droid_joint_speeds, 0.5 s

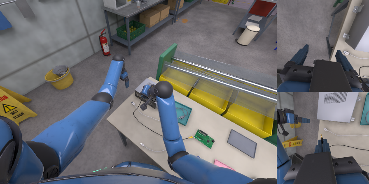R joints -26 15 123 9 -106 46, 502 30 1035, 41 36 -84, -16 -88 -46, 6. L joints 0 47 49 0 -96 -31, 690 218 906, 0 0 -100, -51 -86 0, 94. Torso joints 688. Base. Camera 103 10 1606, 59 8 -80, 14 -99 0

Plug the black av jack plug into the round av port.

[-0.05, 0.18, -0.93, -0.21, -0.04, 0.29, 1.00, 0.00, 0.00, 0.01, 0.00, 0.00, 0.00, 0.00, 0.000, 0.000, 0.000, 0.000]
